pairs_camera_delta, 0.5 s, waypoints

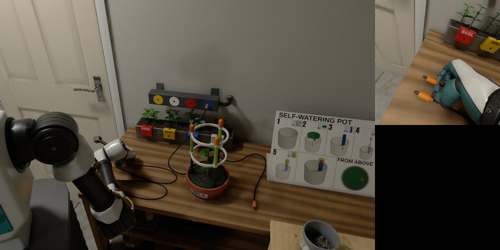R -315 179 1251, -31 72 62, 38 -50 78, 0, tips 18 35 106, 19 53 108, 6 44 70, -10 40 62, -21 40 55. Base. Camera 823, 0 -84 -54

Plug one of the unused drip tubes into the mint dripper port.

position x=-1 y=-9 z=-5 rotation rx=+0.0 ry=+0.0 rz=+0.0 grip=+1 thumb thumb_x=+1 thumb_y=+10 thumb_z=-5 index index_x=+2 index_y=-9 index_z=-5 middle middle_x=+0 middle_y=+0 middle_z=-6 ring ring_x=+0 ring_y=+1 ring_z=-4 little little_x=+0 little_y=+1 little_z=-3 | base forward=+0 left=+0 turn_left=+0.0
